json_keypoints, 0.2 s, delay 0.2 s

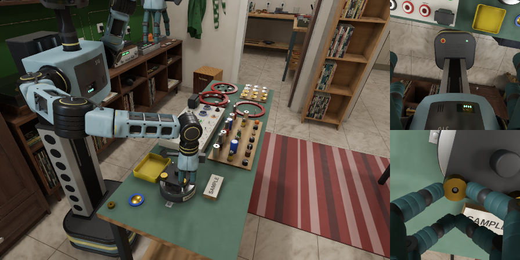R 590 -277 103, 0 0 -100, -11 99 0, 17, tips 18 -17 130, 19 17 130, -19 5 127, -19 -6 127. L 412 0 510, 0 0 -100, 0 -100 0, 112, tips 19 66 131, 19 -66 131, -19 -66 131, -19 66 131. Base. Camera 702 -811 680, -14 82 -56, 98 19 3
{"right": {"points": [590.9, -277.3, 222.8, 592.5, -296.0, 102.8, 588.4, -258.7, 102.8], "thumb": [18.4, -16.5, 129.8], "index": [18.6, 17.1, 130.4], "middle": [-18.6, 5.3, 126.7], "ring": [-18.6, -5.6, 126.7]}, "left": {"points": [412.6, -0.3, 629.9, 412.5, -65.8, 509.7, 412.5, 65.9, 510.0], "thumb": [18.6, 66.1, 131.0], "index": [18.6, -66.1, 131.0], "middle": [-18.6, -66.1, 131.0], "ring": [-18.6, 66.1, 131.0]}, "base": [0.0, 0.0, 0.000]}

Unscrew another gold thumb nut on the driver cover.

{"right": {"points": [583.9, -265.0, 224.2, 599.1, -279.9, 104.2, 568.1, -250.7, 104.2], "thumb": [18.4, -20.0, 130.0], "index": [18.6, 20.5, 130.5], "middle": [-18.6, 8.8, 126.9], "ring": [-18.6, -9.0, 126.8]}, "left": {"points": [411.9, -0.5, 629.9, 412.0, -66.0, 509.8, 412.0, 65.7, 510.1]}, "base": [-0.1, 0.0, 0.000]}
